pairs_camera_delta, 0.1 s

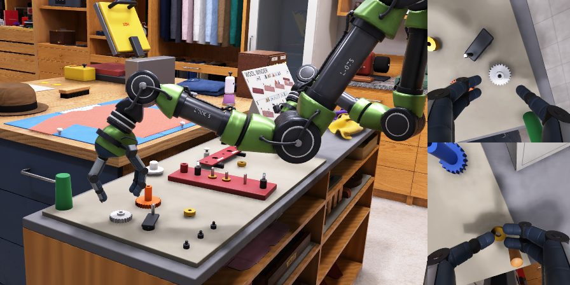R 253 11 1637, -5 96 27, 75 -14 65, 11, tips 0 -14 129, 12 14 131, -12 14 131. L -211 109 1082, 0 95 30, -85 16 -50, 56, tips 0 37 146, 12 -36 146, -12 -36 146. Base. Camera 480, 5 -96 -27

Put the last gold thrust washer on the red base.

R: position x=-20 y=-13 z=-50 rotation rx=-0.1 ry=+0.0 rz=-0.1 grip=-11 thumb thumb_x=+0 thumb_y=+2 thumb_z=-2 index index_x=+0 index_y=-1 index_z=-1 middle middle_x=+0 middle_y=-2 middle_z=-1 | L: position x=+0 y=+0 z=+0 grip=+1 thumb thumb_x=+0 thumb_y=+1 thumb_z=+0 index index_x=+0 index_y=+0 index_z=+0 middle middle_x=+0 middle_y=+0 middle_z=+0 | base forward=+0 left=+0 turn_left=+0.0
